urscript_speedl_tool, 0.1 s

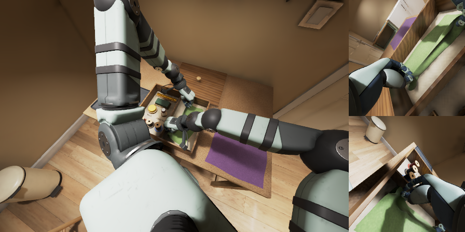R -15 525 220, 0 100 2, -87 0 49, 0, tips 15 41 102, 17 53 104, 2 38 105, -11 43 102. L 68 527 380, 0 100 0, -87 0 49, 0, tips 17 -40 102, 19 -52 105, 5 -39 104, -9 -36 47. Base. Head 48 60. Camera 566, 0 87 50, 100 0 0

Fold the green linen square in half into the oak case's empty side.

speedl(in_tool([0.003, -0.004, -0.004, 0.00, 0.00, 0.00]), a=5) # right
rq_move(255) # right
set_thumb([-0.004, -0.015, 0.011]) # right
set_index([0.000, 0.000, 0.000]) # right
set_middle([-0.002, 0.014, 0.015]) # right
set_ring([0.000, 0.011, 0.000]) # right
speedl(in_tool([0.000, 0.000, 0.000, 0.00, 0.00, 0.00]), a=5) # left
rq_move(255) # left
set_thumb([0.003, 0.020, 0.011]) # left
set_index([0.000, 0.000, 0.000]) # left
set_middle([0.006, -0.015, 0.006]) # left
set_ring([0.000, 0.000, 0.000]) # left
set_base([0.000, 0.000, 0.00])
set_head([0.00, 0.00])
